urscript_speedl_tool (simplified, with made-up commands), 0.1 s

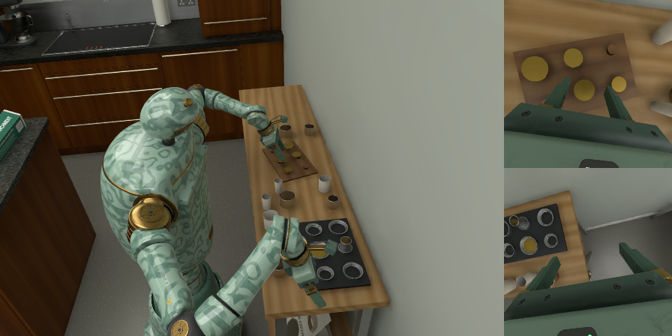R 112 844 593, 38 92 3, 8 0 -100, 110. L 73 972 1333, 48 87 -6, -11 -1 -99, 64. Base. Camera 1028, -4 62 79, 100 6 0

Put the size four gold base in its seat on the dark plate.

right: speedl(in_tool([0.000, 0.000, 0.000, 0.00, 0.00, 0.00]), a=5)
right: rq_move(0)
left: speedl(in_tool([0.000, 0.000, 0.000, 0.00, 0.00, 0.00]), a=5)
left: rq_move(107)
set_base([0.000, 0.000, 0.00])
